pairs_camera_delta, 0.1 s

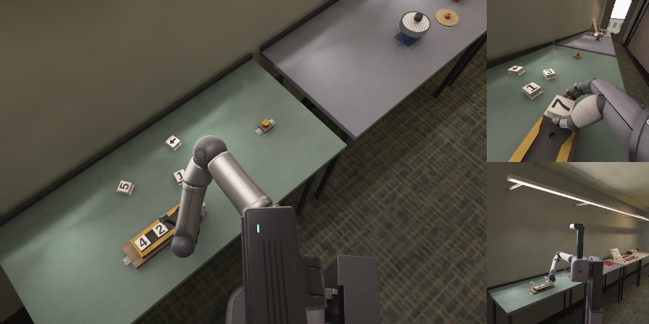R -182 147 1308, -44 -15 89, 76 -58 28, 33, tips 13 16 104, 20 61 105, 5 62 105, -8 36 47. Base. Camera 1311, 0 -44 -90

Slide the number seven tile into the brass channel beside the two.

position x=+1 y=+2 z=+6 rotation rx=-0.3 ry=+0.9 rz=+0.7 grip=-15 thumb thumb_x=+1 thumb_y=+18 thumb_z=-4 index index_x=-1 index_y=-9 index_z=-2 middle middle_x=-1 middle_y=-8 middle_z=-3 ring ring_x=+0 ring_y=+0 ring_z=+0 | base forward=+0 left=+0 turn_left=+0.0
